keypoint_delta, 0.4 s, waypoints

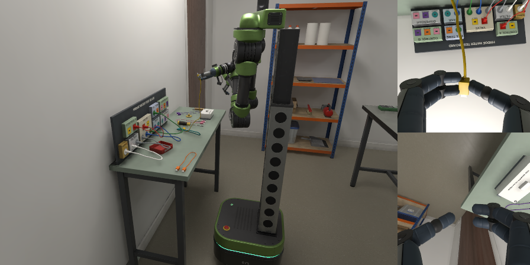R 257 492 2068, -2 95 30, -96 7 -29, 26, tips 0 -22 130, 12 21 131, -12 21 131. L -4 274 1569, -92 34 17, -24 -18 -95, 10, tips 0 15 128, 12 -12 130, -12 -12 130. Base. Camera 1544, 0 37 93, 100 0 0

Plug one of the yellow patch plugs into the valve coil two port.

R500500501t500500500i500500500m500501500 L450375488523543446508539428t500492495i500509495m500510495 B500500500
